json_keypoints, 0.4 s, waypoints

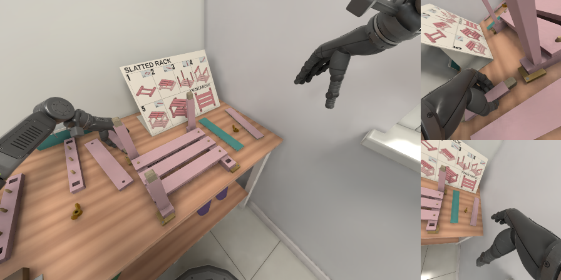R 466 -327 1088, 0 0 -100, 100 0 0, 96, tips 15 -12 123, 21 106 124, 4 106 125, -13 107 122, -28 104 102. L 655 269 794, 0 0 -100, -57 82 0, 24, tips 16 -27 124, 20 -66 125, 4 -66 125, -12 -65 121, -28 -64 109. Base. Camera 164 -15 1262, 69 -14 -71, -17 -99 3
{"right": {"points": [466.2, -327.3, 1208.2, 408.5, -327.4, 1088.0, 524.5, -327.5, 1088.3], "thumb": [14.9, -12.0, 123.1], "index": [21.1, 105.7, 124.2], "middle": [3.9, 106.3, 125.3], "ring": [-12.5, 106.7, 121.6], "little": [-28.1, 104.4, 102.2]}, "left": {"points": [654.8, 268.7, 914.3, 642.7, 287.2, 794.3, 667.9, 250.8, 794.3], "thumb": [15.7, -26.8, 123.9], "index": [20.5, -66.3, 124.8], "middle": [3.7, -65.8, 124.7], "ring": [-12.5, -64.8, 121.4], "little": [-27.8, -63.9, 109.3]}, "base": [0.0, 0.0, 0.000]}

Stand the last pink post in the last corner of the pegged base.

{"right": {"points": [466.3, -327.4, 1208.1, 408.7, -327.4, 1087.9, 524.7, -327.5, 1088.3]}, "left": {"points": [692.7, 197.4, 1027.4, 640.1, 183.9, 919.4, 659.5, 161.9, 916.7], "thumb": [16.1, -48.0, 117.8], "index": [20.2, -55.2, 121.8], "middle": [4.0, -60.0, 122.7], "ring": [-12.2, -62.0, 120.6], "little": [-27.8, -63.8, 109.3]}, "base": [-0.2, -0.1, 0.000]}
